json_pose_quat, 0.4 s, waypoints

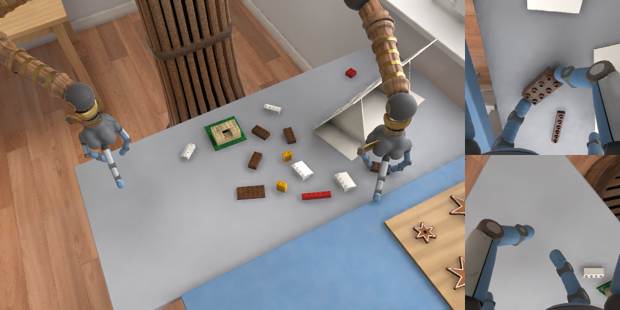R 388 -480 123, 0 0 -100, 5 100 0, 41, tips 0 -30 179, 146 0 157, 0 30 179, -146 0 157. L 806 329 28, 2 -2 -100, -69 -72 0, 60, tips 0 38 179, 148 1 156, 0 -41 179, -139 0 163. Base. Camera 1342 -357 1197, -56 18 -81, 42 90 -9
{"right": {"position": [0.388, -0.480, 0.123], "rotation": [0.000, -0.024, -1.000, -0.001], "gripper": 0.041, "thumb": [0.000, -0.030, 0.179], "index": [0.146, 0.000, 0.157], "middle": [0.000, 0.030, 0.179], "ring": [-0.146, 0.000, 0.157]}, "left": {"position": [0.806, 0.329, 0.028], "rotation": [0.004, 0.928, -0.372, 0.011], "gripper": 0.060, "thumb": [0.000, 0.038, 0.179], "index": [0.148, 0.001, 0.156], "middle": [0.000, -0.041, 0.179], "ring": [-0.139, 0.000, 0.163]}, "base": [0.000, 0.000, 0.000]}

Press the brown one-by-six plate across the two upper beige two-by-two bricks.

{"right": {"index": [0.147, 0.000, 0.156], "middle": [0.000, 0.031, 0.179], "ring": [-0.147, 0.000, 0.157]}, "left": {"position": [0.813, 0.345, 0.025], "rotation": [-0.001, 0.920, -0.393, 0.000], "gripper": 0.045, "thumb": [0.000, 0.035, 0.178], "index": [0.141, 0.000, 0.162], "middle": [0.000, -0.036, 0.178], "ring": [-0.132, 0.000, 0.168]}}
